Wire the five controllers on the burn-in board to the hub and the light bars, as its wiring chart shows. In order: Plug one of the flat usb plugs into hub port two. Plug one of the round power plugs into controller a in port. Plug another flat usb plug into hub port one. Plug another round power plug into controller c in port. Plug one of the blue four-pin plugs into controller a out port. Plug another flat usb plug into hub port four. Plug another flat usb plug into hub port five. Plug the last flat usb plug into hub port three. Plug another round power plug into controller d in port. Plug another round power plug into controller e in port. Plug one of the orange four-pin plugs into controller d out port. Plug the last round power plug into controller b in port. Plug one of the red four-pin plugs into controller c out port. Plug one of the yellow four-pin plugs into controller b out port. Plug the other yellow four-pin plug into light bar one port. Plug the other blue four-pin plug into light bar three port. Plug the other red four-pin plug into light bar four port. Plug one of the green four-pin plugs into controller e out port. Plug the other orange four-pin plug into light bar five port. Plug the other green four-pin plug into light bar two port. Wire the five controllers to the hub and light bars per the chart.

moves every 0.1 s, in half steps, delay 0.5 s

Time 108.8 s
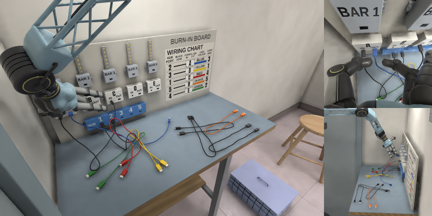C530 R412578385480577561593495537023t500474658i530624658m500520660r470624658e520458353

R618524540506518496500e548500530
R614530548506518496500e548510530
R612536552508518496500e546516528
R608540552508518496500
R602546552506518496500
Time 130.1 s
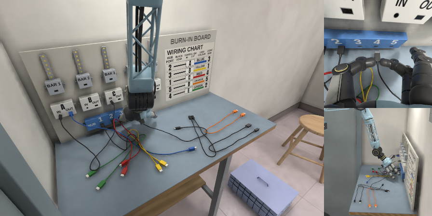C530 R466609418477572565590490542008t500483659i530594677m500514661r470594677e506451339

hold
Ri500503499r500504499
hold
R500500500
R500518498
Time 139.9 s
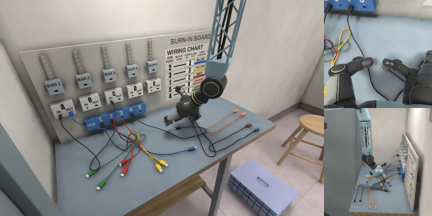C530 R511613411449580531571519568023t500476658i530624657m500522660r470625657e555443373

R526498510
R520488506e518490504
R510472502e510476498
R502468500e506472496
R498476502e502478496
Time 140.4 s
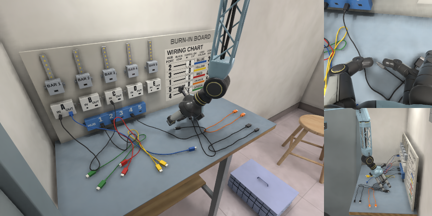C530 R515613413449580531571519568023t500476658i530624657m500522660r470625656e558444374

R498488500
hold
hold
hold
hold
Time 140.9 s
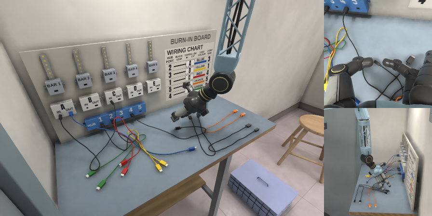C530 R519609414449580531571519568023t500476658i530624657m500522660r470624657e562439374

R508500502504508500500
R516500504510520498500
R520502506514528496500
R524504508518534494500e408514464
R526506512520538492500
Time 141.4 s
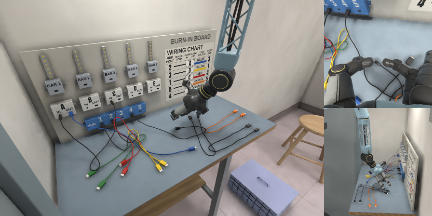C530 R519607414449580531571519568023t500476658i530624657m500522660r470624657e562438374

R526508514520542488500
R526508516520542488500
R526508518520542486500
R526510520520542484500e396544436
R522510518518542484500e400548432
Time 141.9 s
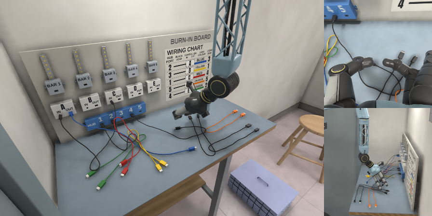C530 R523608416457578546582512555023t500476658i530624657m500522660r470624657e550439370

R520510516516538486500e412544434
R518508514514534486500
R512506510510524488500
R504502504506514494500
hold
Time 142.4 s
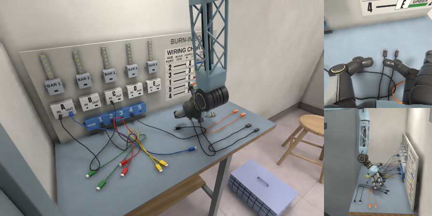C530 R532610422490570571598495519022t500476658i530624657m500522660r470624657e527447357

hold
hold
R502510508500502498500
R504520516
R504528522500504498500
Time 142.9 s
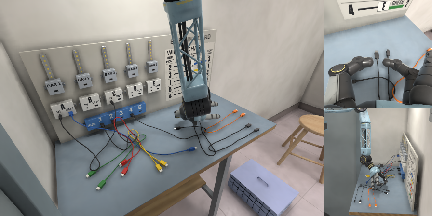C530 R535611425511564576599486497022t500476658i530624657m500522660r470624657e512455346

R504532526502506500500
R502532518
R502524512
R502518506
R500514504500500500500
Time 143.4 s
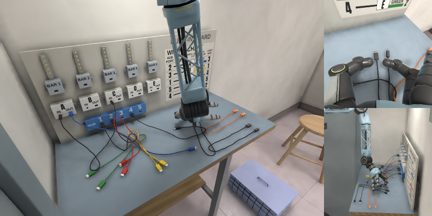C530 R536614427513563576599485496022t500476658i530624657m500522660r470624657e511458345

R500510502
R500506500
hold
hold
Rt500503500m500496500
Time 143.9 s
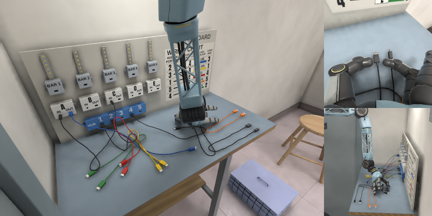C530 R536621431515563577599485493022t500476658i530624657m500522660r470624657e513466347

Rt500504500m500495500
R502502500t500504500m500495500
Rt500504500m500495500
Rm500495500
Rt500503500m500495500
Rt500504500m500495500
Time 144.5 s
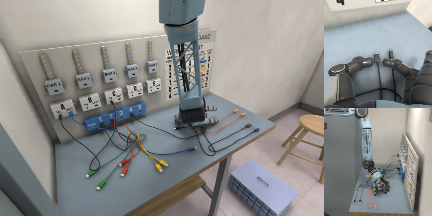C530 R536622431514563577599485493022t500477657i530624657m500522660r470624657e513467347

Rt500499500m500499499
Rt500502498i500498502m500495497r500498501
Rt500503498i500496503m500494497r500497502
R500500500t500504498i500495504r500496504
R500494498i500496503m500493497r500496504
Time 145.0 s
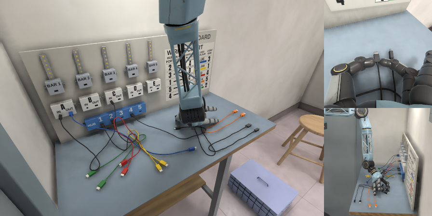C530 R536622431515563576599485493010t500481658i530624657m500514660r470624657e513467347

R500488496t500505498i500496503r500495505e492488492
R500480496i500496503m500492496r500497503
R498470494500498500500t500506497i500495504m500491495
R494458498500494500500t500507497i500494504m500490495r500498501
R486442500500490500500i500493505m500489494r500498502
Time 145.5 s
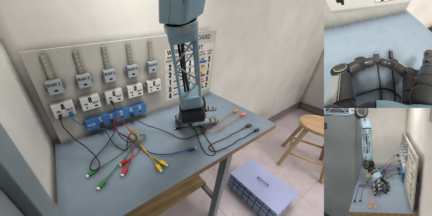C530 R536622431515563576599485493009t500481658i530620660m500513660r470622659e513467347

R480426502500486500500t500508496i500493505r500496503
R474416504500480500500i500494504m500488493r500494504e508418496
R472410506500478500500m500487493r500496503
R466416500500478500500t500509495m500486493r500497502
R458426492500480500500i500501500m500486492r500497502
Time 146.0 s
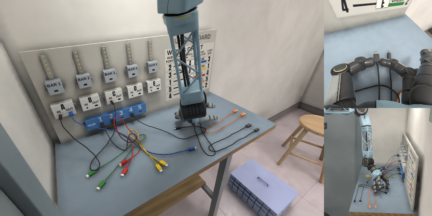C530 R536615430513563577599485495009t500481658i530614665m500513660r470618663e512461346

R446446478500482500500t500510494i500501499m500485491r500499501
R432466462500484500500i500502499m500484491r500499500e482462466
R422482452500486500500t500511493m500484490e468478456
R420490446500486500500i500500499m500483490r500500499e464488454
R420496446500488500500i500496502r500495503e464494456
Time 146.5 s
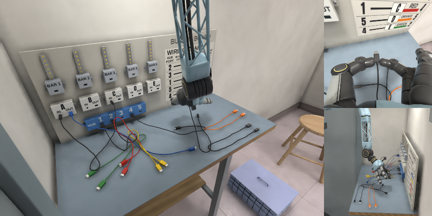C530 R528593431500563578598485513009t500481658i530607670m500513660r470612667e515439345

R420500450500488500500i500493504r500492505e466498458
R420512464500488502500i500493504r500492505e472510470
R424530484498490502500i500492504r500492505e480528486
R432550508496492504500i500493503r500493503e488546504
R438564526494492504500t500513492i500495503m500481488
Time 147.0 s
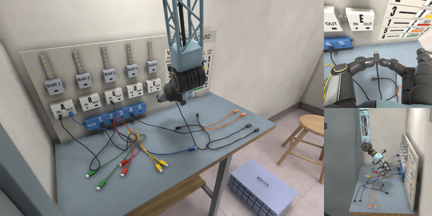C530 R510584420488563577595484527009t500481658i530608669m500513661r470610668e510430336

R448568536496494504500t500515491m500478486r500497501
R458566538496496504500i500499501
R468556536498496502500t500516490i500501499m500476485r500501500
R476542532i500503498r500502499
R484530524t500517489i500505498m500475484r500504498
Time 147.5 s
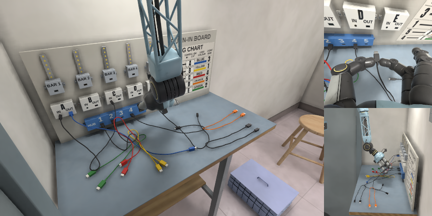C530 R489591413481564575592486536009t500481658i530598674m500513661r470599675e503435330

R490520518i500505498m500475483r500504498e502524506
R494510514t500518488m500474482e500514502
Ri500499500m500474483r500501500e500504500
R500500502t500515491i500496502m500479487r500495502
Rt500512493i500495502m500482490r500494503
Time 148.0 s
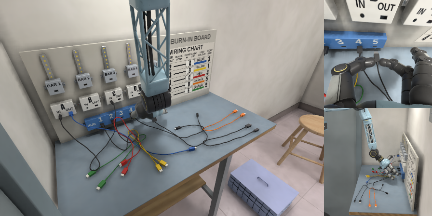C530 R478607423477565572591489540008t500481659i530597675m500513661r470597675e503452335

Ri500495502
Rm500482489r500497501
hold
R498500502498500500500
R496500506
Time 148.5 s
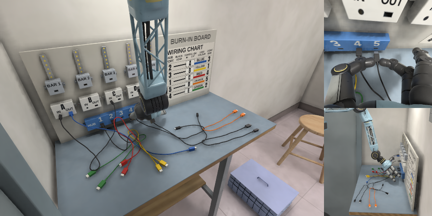C530 R476610425477565572591489540008t500481659i530600674m500513661r470601673e503456336

R496500510
R498500508
R498500508
R496500506
R496500506
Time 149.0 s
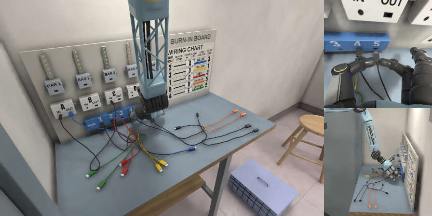C530 R476609426476566572591489540008t500481659i530595676m500513661r470594676e503456336

R496498508500500502500
R496498508t500513492m500479487
Rt500516491m500476485
Rt500518489m500473481
Rt500520487m500470478
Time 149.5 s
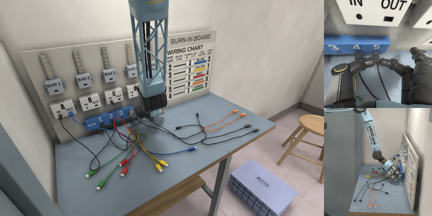C530 R475610428477566571591489540008t500481659i530595676m500513661r470594676e504457337

Rt500522486m500467475
R496500508t500524484m500465472
R494500510
R494500514
R492500518500498502500
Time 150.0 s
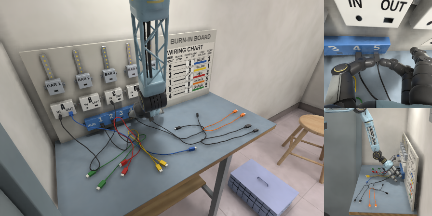C530 R475610428476566571591490540008t500482659i530595676m500513661r470594676e505457338

R492500520498496504500
R492500520496494506500
R492500518496494508500
R494498514496494510500
R494498512498494508500
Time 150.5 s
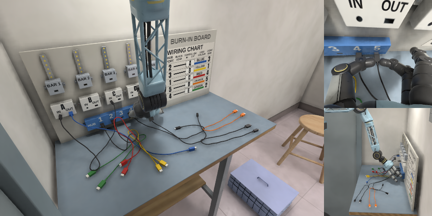C530 R474610429476566571591490541008t500482659i530595676m500513661r470594676e505457338

hold
hold
R496500506
R500500500t500519488m500472482
Rt500507496m500489495
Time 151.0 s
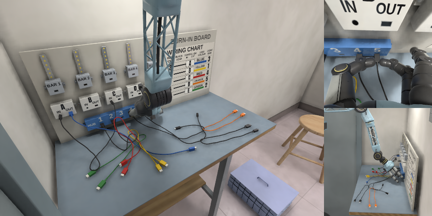C530 R474610430469567567589496545008t500482659i530595676m500513660r470594676e512455346

R500500500t500500499m500499500
Rt500499500m500501500
hold
Rt500498500m500502500
Rt500496500i500502499m500504500r500502499
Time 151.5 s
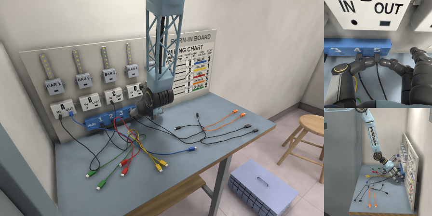C530 R474610430467567567588498547008t500482660i530595676m500513661r470594676e514455348

Rt500494500m500505500
Rt500497500i500510495r500510495
Rt500501499i500519490r500519490
Rt500502499i500520488r500520488
R504492494t500499499i500516489m500503499r500516490e496490494
R508482488t500499499i500506495r500512491e496482494
R516472480500502500500i500505496r500508493e498464492
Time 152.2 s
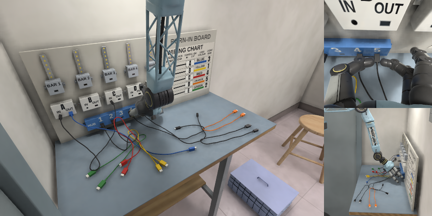C530 R474610430466567567588498547015t500478659i530596676m500516661r470595676e514455348

R528468476500506500500r500504496e494462488
R548474474500516500500i500505496r500504497
R568482474500528498500i500505496
R588494478502538496500i500505496
R604504482502548496500i500505496r500502498e466502464
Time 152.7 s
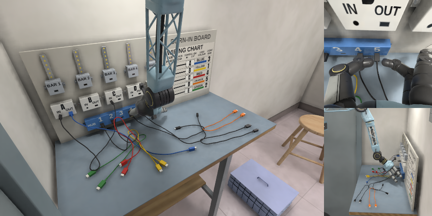C530 R474608428466567567588498547020t500477658i530616664m500520660r470620661e514453347

R614510484502554496500e464510462
R618510484502556494500e468514466
R618512484502556494500i500502498e474520474
R618512486500556494500e482522484
R618512486500556494500
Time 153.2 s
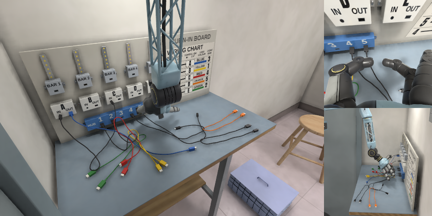C530 R490602422480566572596497529021t500477657i530621660m500521660r470624657e511445342

R620512486500558494500
R620512486498558494500
R618512488498556494500
R620512488498556494500
R622512488496556494500
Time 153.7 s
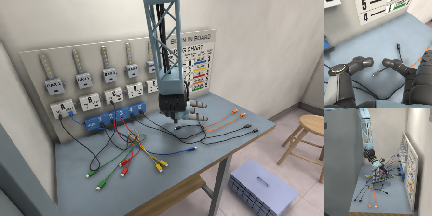C530 R521605418518566573598494481021t500477657i530623659m500521660r470625656e505448337

R622512488496556496500
R620512490496556496500
R616512490496554496500
R608510492496550498500e592516562
R588508494496540498500e574516546
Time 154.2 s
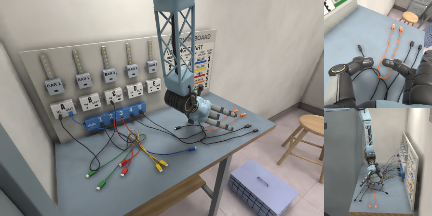C530 R553608414554564555576491436021t500477657i530623659m500521660r470625656e513451346

R562506494496530498500
R534504496498518500500
R516500500500508500500
R506500500
hold
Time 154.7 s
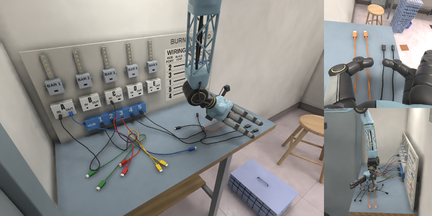C530 R585610411574563521537487408021t500477657i530623659m500521660r470625656e536455365

hold
hold
R506508502500498500500
R514518502
R522528504500496500500
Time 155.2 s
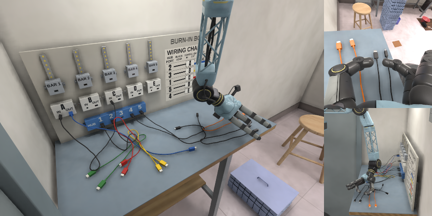C530 R594611410577563509523485404021t500477657i530623659m500521660r470625656e545457370

R524534504500494500500
R518532502
R510524502
R506518502
R504514502
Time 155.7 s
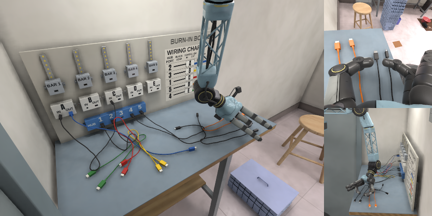C530 R596614410577563509524485404021t500477657i530623659m500521660r470625656e545459370

R502510500
hold
hold
R502502496
R506502496t500499501
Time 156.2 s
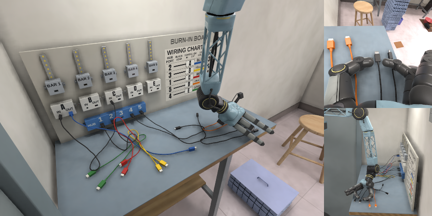C530 R599621411577563511526485405021t500477657i530623659m500521660r470625656e546466371

R506502496
hold
hold
R502502498500500498500t500501501i500502498m500499500
Rt500505500m500495500
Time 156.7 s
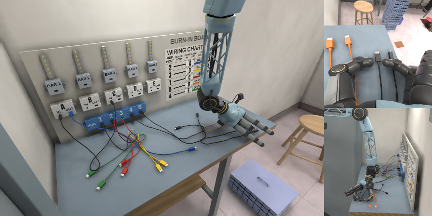C530 R600622411577563511526486404021t500477657i530623659m500521660r470625656e546467371

hold
Rm500495500
Rt500503500m500495500
Rt500503500m500495500
Rt500503500m500495500
Rt500502499m500495498r500499501
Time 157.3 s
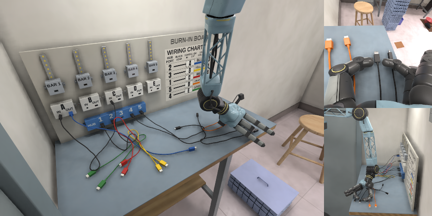C530 R600622411577563512526486404019t500477658i530622659m500520660r470625656e546467371

Ri500501499m500495497r500496503
R500498500t500502498r500495504
R498492500i500499500r500495504
R496484498500498500500t500504498m500494497r500496503
R492476498t500505498i500499500m500493497r500496504
R484466496500492500500i500501499m500492496r500495504
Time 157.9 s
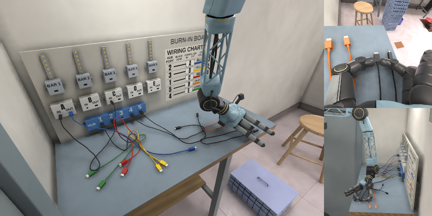C530 R600622411577563512526486404009t500481658i530622660m500514660r470625657e546467371

R474458496500484500500t500506497i500501499m500491496r500493505
R460448492500472500500i500502499m500490495r500495504e438446462
R448436492500462500500t500507497i500501499r500494504e418434444
R438428490500456498500t500508496m500489494r500494504
R436426490500452498500i500499500m500488494r500497502
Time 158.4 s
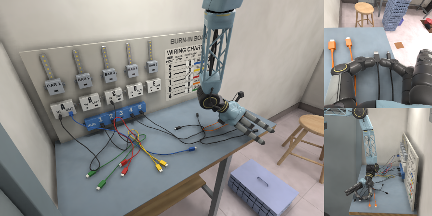C530 R599618410577563513527486405009t500481658i530615665m500513660r470618662e545464370

R434428490500450500500i500495503m500487493r500496502
R432432488500450500500t500509495i500493505r500496502
R426444486500452500500i500492505m500486492
R422458484502454500500t500510494r500496502
R416476482502456498500m500485491r500498501
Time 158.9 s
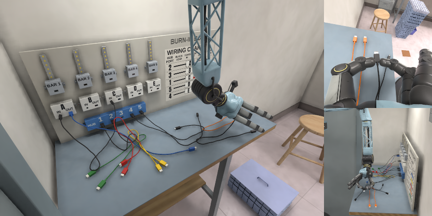C530 R586602409569563536556486419009t500481658i530614665m500513660r470609669e528448359

R410490480502458498500t500511494i500498501m500484491r500499500
R406496478500460500500t500511493i500500499m500483490r500502499
R404500476500460502500t500512493i500501499
R406500478502460502500i500503498m500482489r500503498e478498470
R404500478502458500500t500513492m500481488r500502499
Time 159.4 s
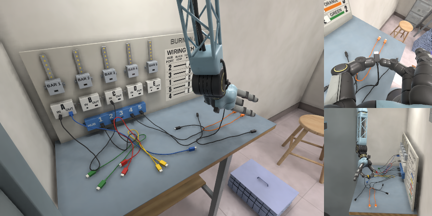C530 R566587406546563562586486451009t500481658i530605671m500513660r470604672e511433339

R404500478500458500500
R404500480500460502500
R406502484500462502500t500514491m500479487e488500484
R404506488500462502500i500499501r500499501e488506486
R404514500500468502500t500515491m500478486
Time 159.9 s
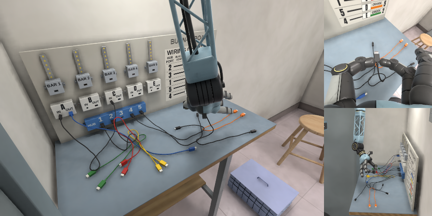C530 R540586400520563575598485486009t500481659i530606670m500513660r470605671e504430330

R408524516498476502500
R408534530496482504500t500516490i500498501m500477485r500498501
R406540538496486504500e494538508
R406542544496488504500t500517489i500498501m500475484r500498501
R406542542496490502500
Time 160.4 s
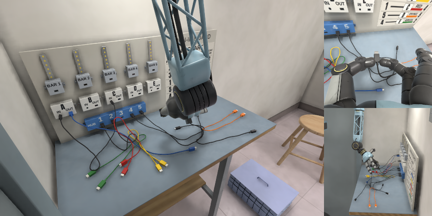C530 R513587395493563577597485521008t500481659i530607670m500513660r470607670e500430324

R412538542496492502500t500517488i500498501m500474483r500498501
R418536536496492502500e492548504
R426530528498494502500t500518487i500498501m500473481r500497501
R432524520
R438518514t500519487i500498501m500472480r500498501
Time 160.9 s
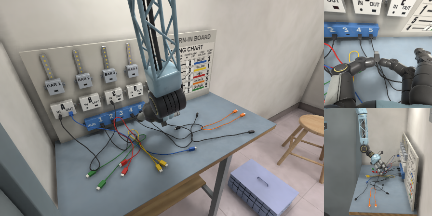C530 R488597404480565574593488535008t500482659i530604671m500513660r470604672e498439325

R444516510t500520487i500498501m500470479
R452514504t500521486i500497502m500469478r500498501
R458512502i500497502r500497501
R468508502t500521486i500496502r500496502e490518484
R478506502t500518489i500493503m500474483r500493503e490516484
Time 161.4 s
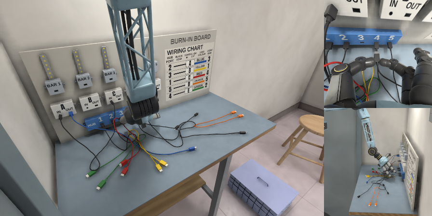C530 R467606412476566571591489540008t500482659i530602672m500513660r470601673e495450324

R488504500t500514491i500493503m500479487r500493503
R494502498t500513493m500481489
Rt500514491i500499501m500479487r500498501
Rt500516490i500501500m500476484r500500501
Rt500518488m500473481r500501500
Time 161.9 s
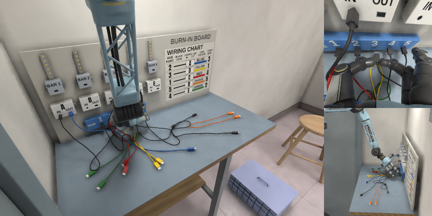C530 R455609413476566571591490540008t500482659i530598675m500513661r470598674e492458319

Rt500520486i500501499m500470478
Rt500517489i500498500m500474483r500497501
Rt500514491i500497501m500479487r500495502
Rt500513492i500498501m500480488r500497501
Rt500515491i500501500m500477486r500499500
